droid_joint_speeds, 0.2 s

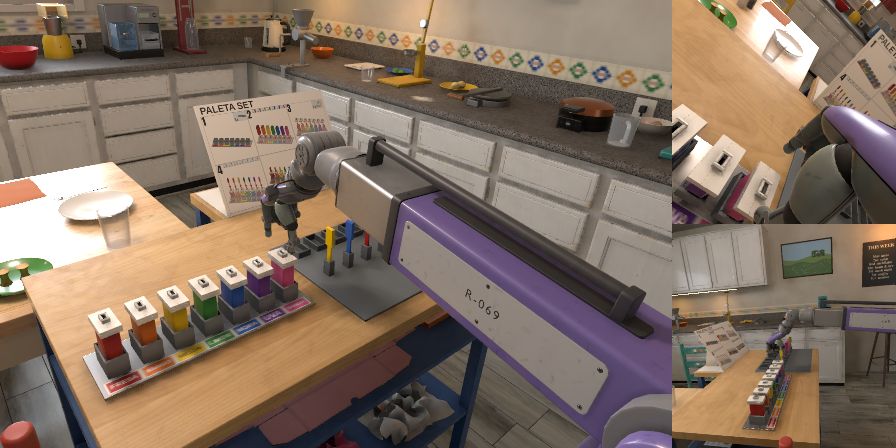R joints 4 96 103 3 -60 -6, 738 -29 130, -1 -1 -100, 100 1 -2, 38, tips 15 8 122, 15 86 123, 6 36 85, -9 31 77, -18 31 67. Torso joints 636. Base. Camera 39 409 589, 68 -57 -46, -62 -78 4

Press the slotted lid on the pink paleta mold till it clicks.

[-0.01, -0.03, 0.069, 0.02, 0.09, 0.00, 0.60, 0.000, 0.000, 0.000, 0.000, 0.000, 0.000, 0.000, 0.000, 0.000, 0.000, 0.000, 0.000, 0.000, 0.000, 0.000, 0.000, 0.000, 0.000, 0.00]
